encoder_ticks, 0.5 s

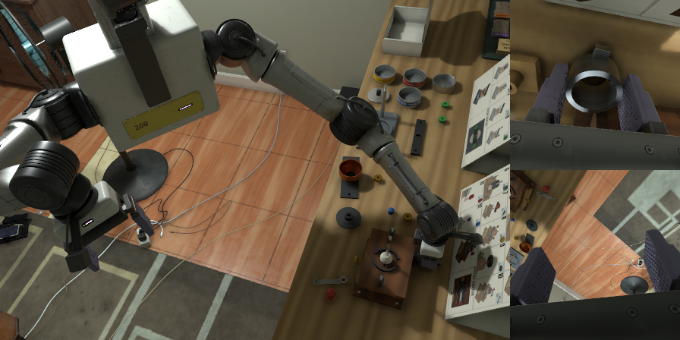R joints 110 40 -78 97 -75 98 60, 521 -169 587, 18 19 -96, 4 -98 -18, 94. L joints 48 38 -49 42 57 -71 -139, 600 497 41, 5 5 -100, 69 -73 0, 54. Torso joints 431. Camera 981 -41 1202, -60 17 -78, 42 90 -14
3303,2501,1160,3148,1198,3158,2731,94,2595,2479,1493,2529,2693,1235,466,54,431

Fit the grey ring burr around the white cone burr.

3303,2502,1160,3148,1198,3158,2731,94,2607,2583,1518,2773,2711,1081,581,44,431
